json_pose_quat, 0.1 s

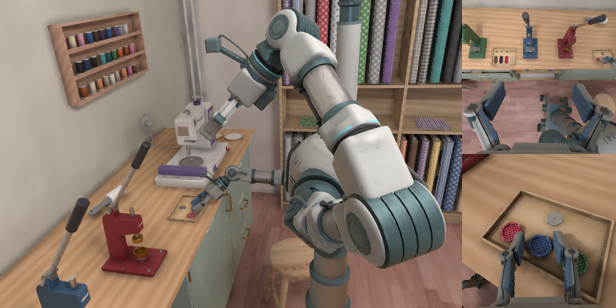R 604 -283 25, 68 49 -55, 58 -82 -1, 44. L 203 306 644, 68 3 -73, 7 -100 2, 96. Base. Camera -69 895 881, 35 -84 -42, -93 -35 -7
{"right": {"position": [0.604, -0.283, 0.025], "rotation": [0.149, -0.839, -0.265, -0.452], "gripper": 0.044}, "left": {"position": [0.203, 0.306, 0.644], "rotation": [0.004, -0.930, -0.037, -0.366], "gripper": 0.096}, "base": [0.000, 0.000, 0.000]}

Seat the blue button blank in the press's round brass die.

{"right": {"position": [0.604, -0.284, 0.025], "rotation": [0.148, -0.839, -0.265, -0.452], "gripper": 0.033}, "left": {"position": [0.204, 0.306, 0.644]}}
